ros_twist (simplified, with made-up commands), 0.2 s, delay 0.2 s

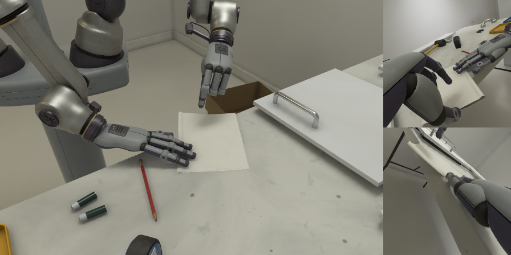R 428 274 690, 12 29 -95, 31 90 31, 34, tips 61 115 82, 34 159 105, 6 171 109, -22 160 106. L 317 432 793, 27 -32 -91, -95 8 -31, 25, tips 17 -18 137, 25 -84 138, 6 -36 99, -11 -31 89. Camera 1000 293 1222, -79 12 -60, 18 98 -4

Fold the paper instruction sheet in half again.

right_twist: {linear: {x: 0.000, y: 0.000, z: 0.000}, angular: {x: 0.00, y: 0.00, z: 0.00}}
right_gripper: {position: 0.019}
right_thumb: {thumb_x: 0.000, thumb_y: 0.000, thumb_z: 0.000}
right_index: {index_x: 0.000, index_y: 0.000, index_z: 0.000}
right_middle: {middle_x: 0.000, middle_y: 0.000, middle_z: 0.000}
right_ring: {ring_x: 0.001, ring_y: 0.009, ring_z: -0.009}
left_twist: {linear: {x: 0.000, y: 0.002, z: -0.005}, angular: {x: 0.00, y: 0.00, z: 0.00}}
left_gripper: {position: 0.025}
left_thumb: {thumb_x: 0.000, thumb_y: 0.000, thumb_z: 0.000}
left_index: {index_x: 0.000, index_y: 0.000, index_z: 0.000}
left_middle: {middle_x: 0.000, middle_y: 0.000, middle_z: 0.000}
left_ring: {ring_x: 0.000, ring_y: 0.000, ring_z: 0.000}
